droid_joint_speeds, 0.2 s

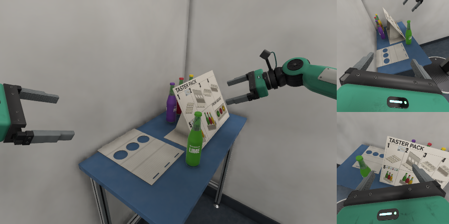R joints -40 -1 33 130 62 -46 111, 343 -396 1097, 87 11 -47, 27 -92 29, 110. L joints 32 28 -35 81 -80 76 -101, 594 101 1131, -11 -89 -45, -88 29 -37, 110. Torso joints 945. Base. Camera 205 260 1322, 47 -75 -45, -84 -54 3

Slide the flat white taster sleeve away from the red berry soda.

[-0.01, 0.00, 0.01, 0.00, 0.03, 0.01, -0.01, 0.00, -0.01, 0.00, 0.00, 0.02, -0.01, -0.01, 0.01, 0.00, 0.000, 0.125, 0.162, -0.07]
